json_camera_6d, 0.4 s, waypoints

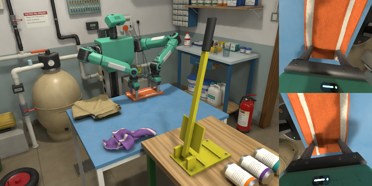R -44 11 1789, 1 88 48, 47 42 -77, 83. L 129 -32 1864, 2 88 47, -48 -41 78, 83. Base. Camera 1586, -5 -91 -41
{"right": {"position": [-0.044, 0.011, 1.789], "rotation": [0.881, -0.232, 0.412, 0.472, 0.421, -0.774], "gripper": 0.083}, "left": {"position": [0.129, -0.032, 1.864], "rotation": [-0.880, 0.238, -0.412, -0.475, -0.406, 0.781], "gripper": 0.083}, "base": [0.000, 0.000, 0.000]}

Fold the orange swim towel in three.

{"right": {"position": [-0.048, 0.008, 1.794], "rotation": [0.881, -0.233, 0.411, 0.472, 0.411, -0.780], "gripper": 0.097}, "left": {"position": [0.126, -0.034, 1.870], "rotation": [-0.880, 0.238, -0.411, -0.475, -0.396, 0.786], "gripper": 0.096}, "base": [0.000, 0.000, 0.000]}
